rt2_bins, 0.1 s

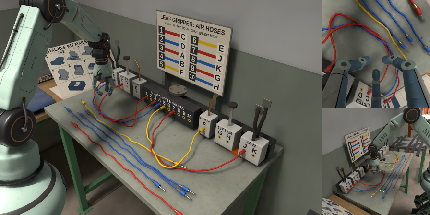R 452 211 123, -1 -1 -100, -23 97 -1, 30, tips 0 -23 147, 20 12 147, -20 11 147. Base. Camera -135 -771 752, 59 60 -54, 71 -70 0

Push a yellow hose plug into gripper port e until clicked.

0 124 138 124 128 126 151 200 128 128 128 128 128 128 128 128 128 128 128 128
